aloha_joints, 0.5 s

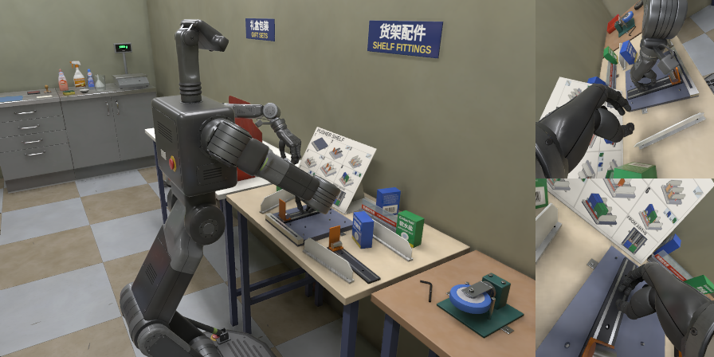R joints 55 12 -88 94 18 -83 86, 440 39 44, 0 0 -100, 100 -1 0, 14, tips 15 32 124, 23 61 125, 6 62 125, -10 40 66, -22 39 60. L joints 69 56 -74 99 99 -59 -36, 461 197 195, 0 0 -100, -32 95 0, 22, tips 15 -28 124, 24 -65 125, 6 -65 125, -10 -40 66, -22 -39 60. Torso joints 375. Base. Camera -423 -1198 786, 45 81 -37, 87 -49 -2
[1.209, 0.976, -1.283, 1.724, 1.733, -1.034, -0.630, 0.23, 0.015, -0.028, 0.124, 0.024, -0.065, 0.125, 0.006, -0.065, 0.125, -0.010, -0.040, 0.066, -0.022, -0.039, 0.060, 0.952, 0.212, -1.534, 1.633, 0.314, -1.441, 1.502, 0.15, 0.015, 0.032, 0.124, 0.023, 0.061, 0.125, 0.006, 0.062, 0.125, -0.010, 0.040, 0.066, -0.022, 0.039, 0.060, 0.375, 0.000, 0.000, 0.000]

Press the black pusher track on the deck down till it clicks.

[1.209, 0.974, -1.282, 1.716, 1.737, -1.035, -0.636, 0.23, 0.015, -0.028, 0.124, 0.024, -0.066, 0.125, 0.006, -0.066, 0.125, -0.010, -0.040, 0.065, -0.021, -0.039, 0.059, 0.930, 0.202, -1.532, 1.583, 0.331, -1.406, 1.487, 0.17, 0.015, 0.031, 0.124, 0.024, 0.063, 0.126, 0.006, 0.063, 0.126, -0.010, 0.040, 0.066, -0.022, 0.039, 0.060, 0.375, 0.000, 0.000, 0.000]
